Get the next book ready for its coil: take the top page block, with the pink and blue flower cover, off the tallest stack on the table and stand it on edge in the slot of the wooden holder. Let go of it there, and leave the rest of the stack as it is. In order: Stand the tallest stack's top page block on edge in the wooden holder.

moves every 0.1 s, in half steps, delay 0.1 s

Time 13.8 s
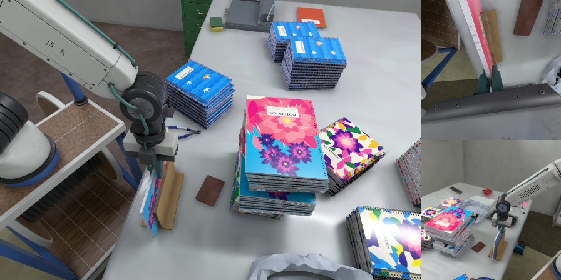C554 R466645327498598482599500488006

hold
hold
R499500499
R500498500
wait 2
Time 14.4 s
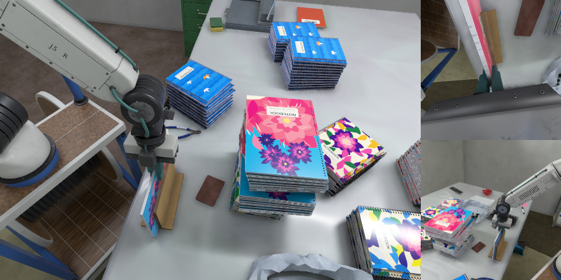C554 R466646327498598482599500488006

hold
R500500500500500500514
hold
hold
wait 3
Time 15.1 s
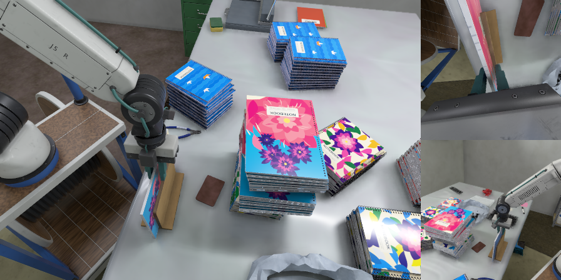C554 R466646327498598482599500488020

R500498500500500500540
R500482500
R499460499
R499430499
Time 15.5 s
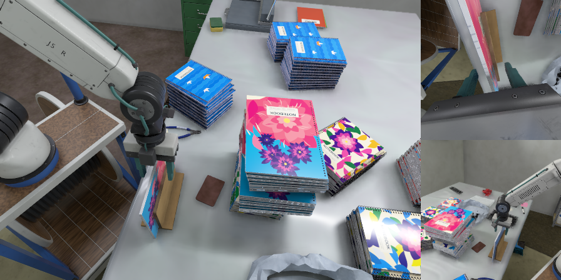C554 R465642327498598482599500488060

R500406500
R500414500
R500436500
R500464500
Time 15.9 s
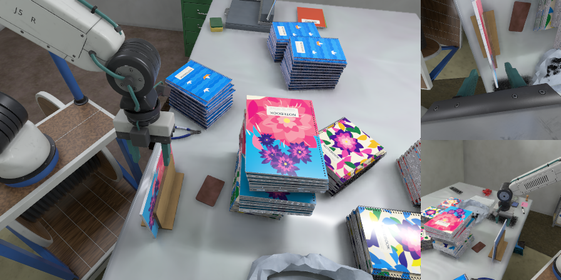C554 R465626327498598482599500488060

hold
hold
R500500500
hold
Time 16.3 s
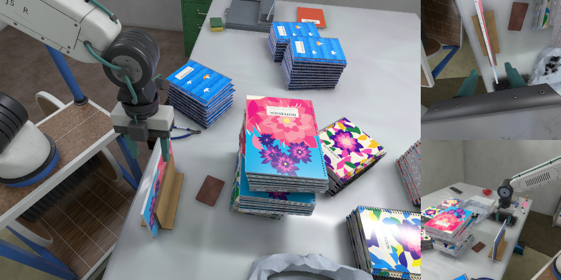C554 R465623327498598482599500488060

hold
hold
hold
hold
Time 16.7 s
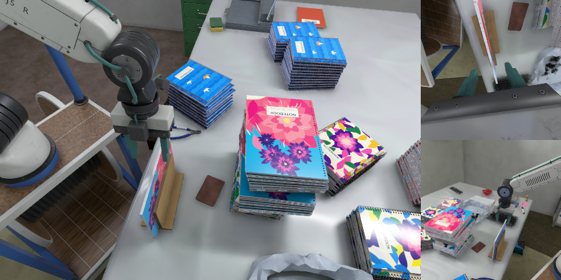C554 R465622327498598482599500488060

hold
hold
hold
hold
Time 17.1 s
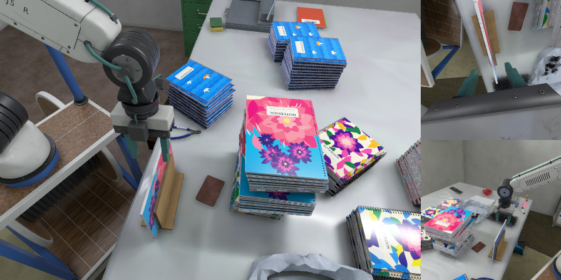C554 R465622327498598482599500488060

hold
hold
hold
hold
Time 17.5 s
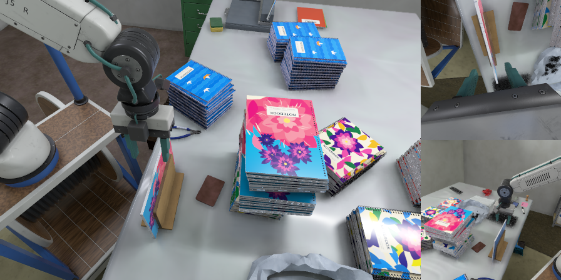C554 R465622327498598482599500488060

done
